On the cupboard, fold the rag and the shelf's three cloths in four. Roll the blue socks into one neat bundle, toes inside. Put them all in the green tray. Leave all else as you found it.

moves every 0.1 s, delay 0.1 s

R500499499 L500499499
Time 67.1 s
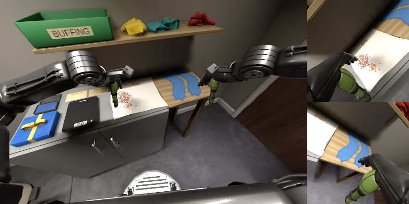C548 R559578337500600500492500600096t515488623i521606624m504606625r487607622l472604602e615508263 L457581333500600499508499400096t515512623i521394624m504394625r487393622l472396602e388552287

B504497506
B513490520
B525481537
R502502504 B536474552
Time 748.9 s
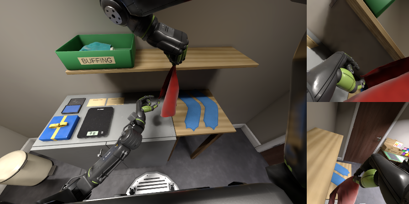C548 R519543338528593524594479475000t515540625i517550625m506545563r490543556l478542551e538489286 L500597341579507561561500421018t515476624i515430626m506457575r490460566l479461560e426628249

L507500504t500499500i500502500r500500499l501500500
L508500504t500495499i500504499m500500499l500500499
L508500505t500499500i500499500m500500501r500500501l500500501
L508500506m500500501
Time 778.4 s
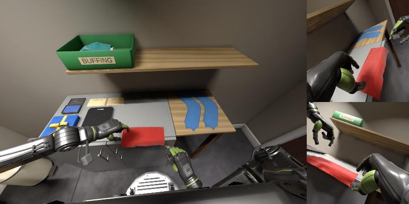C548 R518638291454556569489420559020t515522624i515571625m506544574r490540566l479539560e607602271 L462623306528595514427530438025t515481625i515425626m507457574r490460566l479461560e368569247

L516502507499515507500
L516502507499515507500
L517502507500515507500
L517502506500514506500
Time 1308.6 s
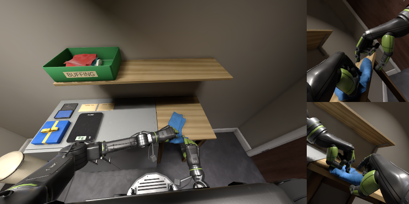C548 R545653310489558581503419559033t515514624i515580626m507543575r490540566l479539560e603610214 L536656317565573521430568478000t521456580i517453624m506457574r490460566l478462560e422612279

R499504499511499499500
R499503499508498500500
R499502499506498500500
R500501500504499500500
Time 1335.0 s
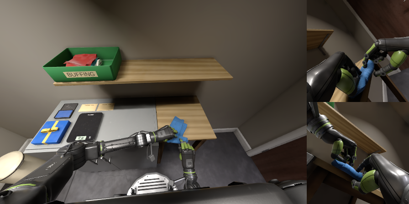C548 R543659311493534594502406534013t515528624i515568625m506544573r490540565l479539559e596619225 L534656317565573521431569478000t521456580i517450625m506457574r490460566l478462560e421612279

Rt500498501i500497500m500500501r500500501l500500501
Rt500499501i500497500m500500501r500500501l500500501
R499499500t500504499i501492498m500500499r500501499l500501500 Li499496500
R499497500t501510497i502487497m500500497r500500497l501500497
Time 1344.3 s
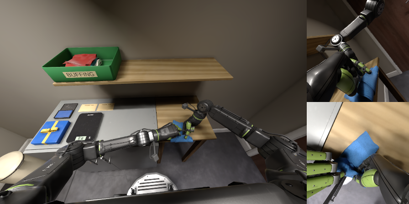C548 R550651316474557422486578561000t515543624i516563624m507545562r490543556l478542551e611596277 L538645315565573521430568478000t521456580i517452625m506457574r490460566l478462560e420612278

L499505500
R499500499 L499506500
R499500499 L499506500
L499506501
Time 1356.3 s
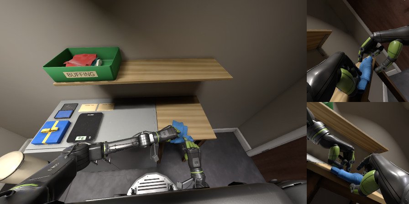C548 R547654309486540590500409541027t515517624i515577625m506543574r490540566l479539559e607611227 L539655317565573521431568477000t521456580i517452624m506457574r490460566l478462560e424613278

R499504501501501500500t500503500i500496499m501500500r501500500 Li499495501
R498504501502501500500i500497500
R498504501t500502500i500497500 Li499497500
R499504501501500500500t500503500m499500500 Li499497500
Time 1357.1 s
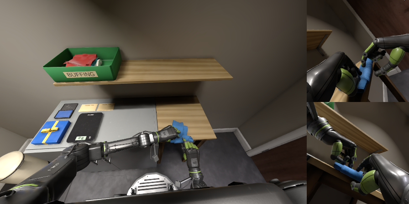C548 R547658310487537592500407537019t515523624i515571625m506543574r490540566l479539560e603614229 L539655317565573521430568477000t521456580i517451625m506457574r490460566l478462560e424613278

R499502500t500503500i500496499
R500502500501500499500i500496500
R500501500i500495499 Li499495501
Ri500497500
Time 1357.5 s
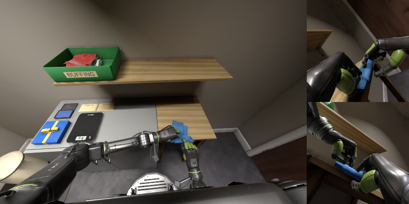C548 R547659311487535593500406535015t515526624i515570625m506543574r490540566l479539560e602615229 L539655317565573521430568477000t521456580i517451625m506457574r490460566l478462560e424613278

R499500501t500503500i501495499
Rt499499500i500499500 Li499495501
Rt500503499i501494499
Rt500499500i500499500
Rt500504500i500495499l500500499 Li499495501
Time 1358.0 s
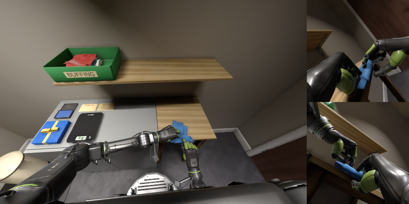C548 R547659311487534593500406535013t515528624i515569626m506543574r490540566l479539560e602616229 L538655317565573521430568477000t521456580i517450625m506457574r490460566l478462560e424613278

R499498500t500502501i500494500l500501500
R499496500t500503501i500494500
Rt500503500i500494500
Rt500505500i501492500 Li499495501
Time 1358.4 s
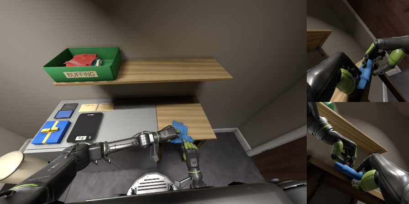C548 R547658311487534593500406535009t515531625i515567626m506543574r490540566l479539559e603615229 L538655317565573521430568477000t521456580i517450625m506457574r490460566l478462560e424613278

Rt500505500i501492500
Rt500505500i501490499
Rt499505500i500495499
Rt499506499i500496498
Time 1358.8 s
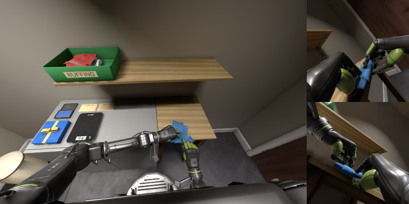C548 R547658311487534593500406535004t515534625i515564627m506543574r490540566l479540560e603615229 L538655317565573521430568477000t521456580i517450625m506457574r490460566l478462560e424613278

Rt500507499
Rt500507499
Rt500507499
Rt500507499i501495499
Rt501508498i502490498
Rt501511496i502486496m500500497r500500497l500500498
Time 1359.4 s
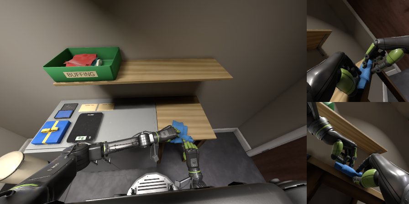C548 R547658311487535593500406535001t515539626i515566626m506543574r490540566l479540560e603615229 L539655317565573521430568477000t521456580i517450625m506457574r490460566l478462560e424613278

Rt501514494i502483495
Rm500500497r500500497l501500497
Rm500500497r500500497
Rt502513496m500500497l501501498
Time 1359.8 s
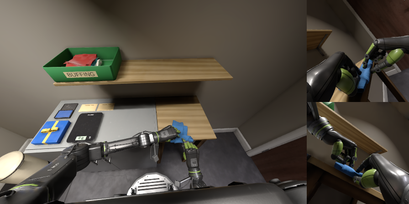C548 R547658311487534593500406535000t515540624i515565626m506544571r490540563l479540557e603615229 L539655317565573521430568477000t521456580i517450625m506457574r490460566l478462560e424613278

Rm500500497r500500497l500500498
Rm500500497l500500498
Rm500500497r500501497l500500498
R500499500499500500500m500500497l500501498 L499497500
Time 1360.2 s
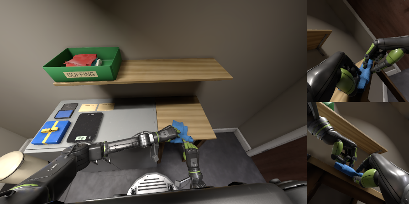C548 R547658311487534593500406535000t515540625i515564626m506544567r490540559l479540554e603615229 L539655317565573521430568477000t521456580i517450625m506457574r490460566l478462560e424613278

R500497499498499500500m500500497r500501498l500501498 L498494500
R500495499496499500500r500501498l500501498 L497491500
R500494498494500500500m500501498 L496488499
R500493498492500500500r500501499l500501499 L495486499i500499500
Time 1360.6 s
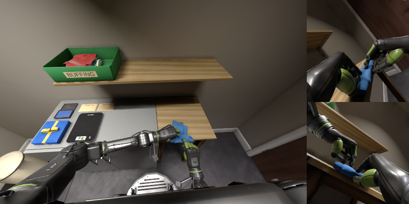C548 R547657311486538592499407538000t515540625i515564626m506544564r490541557l478541552e604614229 L538653317565573521430568477000t521456580i517449625m506457574r490460566l478462560e423613278

R499492498492499500500t501513495r500502499 L494486499i500502500
R499492498492498501500 L492488500i500502500
R499492499491499501500 L491490499
R500493500490499500500 L489490498
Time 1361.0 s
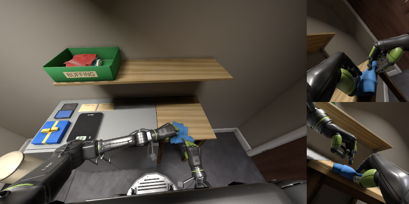C548 R547655310485550585500414551000t515540625i515563626m506545563r490543556l478542551e609609227 L535647317565573521430568477000t521456580i517452625m506457574r490460566l478462560e419611279

R500494500490499500500 L487491499
R500494500489499500500 L487491499
R500494501488499500500 L487492498
R500494501487499500500 L487493498
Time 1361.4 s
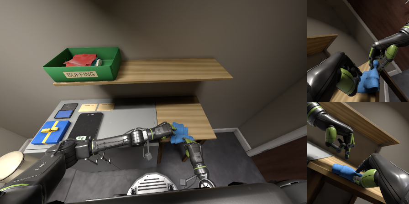C548 R548653310484564575499424564000t515540625i515563626m506545563r490543556l478542551e614604227 L530644316565573521430568478000t521456580i517453624m506457574r490460566l478462560e414608278

R500494502486499501500 L489494498
R500494502485499501500e513487511 L492496499
R500493502484499500500 L494497499
R500494502484498500500 L497498499499500500500
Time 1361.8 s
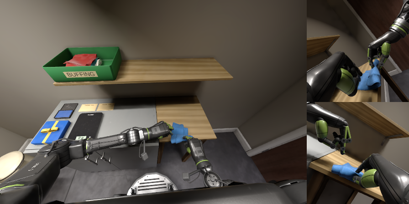C548 R548651310482579559499440580000t515540625i515563626m506545563r490543556l478542551e619598230 L526642316565573521430568478000t521456580i517453624m506457574r490460566l478462560e409606278

R500495502484499501500
R500496502484499501500
R500496502483499501500
R500496502483499500500
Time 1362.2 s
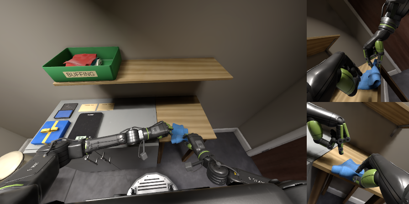C548 R548650311480590538498461592000t515540625i515562626m506545563r490543556l478542551e623593237 L526641315565573521430568477000t521456580i517453624m506457574r490460566l478462560e408605278

R500497502484498500500
R500498502484498501500
R500498502484499500500 L500499499
R500499502485499500500
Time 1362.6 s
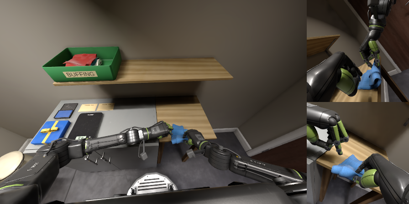C548 R548649311478596517496482598000t515540625i515562626m506545563r490543556l478542551e626587246 L526641315565573521430568477000t521456580i517453624m506457574r490460566l478462560e408605278

R499499502485499500500 L500499499
R500500503484499500500 L500499499
R499500504483498500500 L500499499
R500500504482498500500 L501499499
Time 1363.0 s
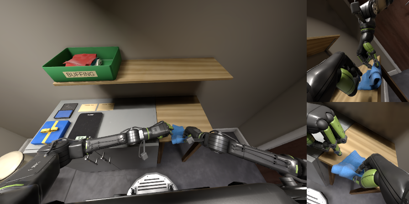C548 R548649312478597493494505600000t515540625i515561625m506545563r490543556l478542551e626586253 L526641315565573521430568477000t521456580i517453624m506457574r490460566l478462560e409606278

R499500504482498500500 L501499499
R499501504482498500500 L502499499
R500501505482498500500 L504499499
R499501505482498501500 L505500499
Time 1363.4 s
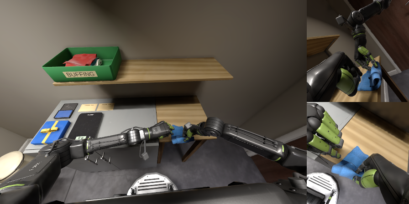C548 R548650313479592467491532594000t515540625i515561625m506545562r490543556l478542551e623587261 L527641315565573521430568477000t521456580i517453624m506457574r490460566l478462560e410606278

R499502505483498500500 L505500499
R499502505484498500500 L505500499
R499502504484498500500 L505500498
R500502504485498499500 L505500498
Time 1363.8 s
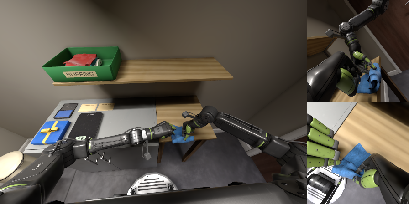C548 R548650314479579443488556582000t515540625i516560625m506545562r490543556l478542551e618591270 L530642315565573521430568477000t521456580i517453624m506457574r490460566l478462560e412607278

R500502504486498499500 L506500498
R499502503488499500500 L505500499
R499502502489499500500 L505499499
R499501502491499500500 L504499499
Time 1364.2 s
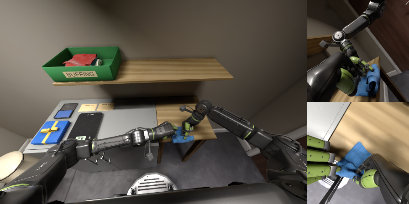C548 R548651316481564425486573566000t515540625i516560625m506545562r490543556l478542551e612595277 L532642315565573521430568477000t521456580i517453624m506457574r490460566l478462560e414609278

R499501502493499500500 L503500499
R500501500495499499500 L502500499
R499500499497499499500
hold
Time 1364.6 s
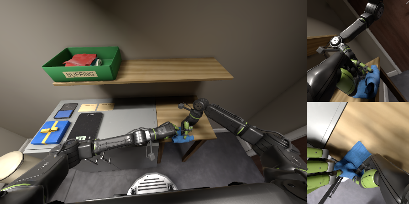C548 R548651316482556419485580558000t515539625i516559625m506545562r490543556l478542551e608596281 L534642315565573521430568477000t521456580i517453624m506457574r490460566l478462560e416609278

hold
R500499499500500500500
hold
hold
hold
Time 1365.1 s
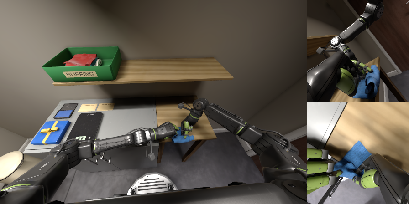C548 R548651316482555419485580558000t515539625i516559625m506545562r490543556l478542551e607596281 L534642315565573521430568477000t521456580i517453624m506457574r490460566l478462560e416609278

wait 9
R499499500500501500500 L500499499
R499499500500502500500 L501499499
R500500500500503500500 L502499499
R500499501501504500500 L503500499
R500499502502505500500 L503500499501500500500
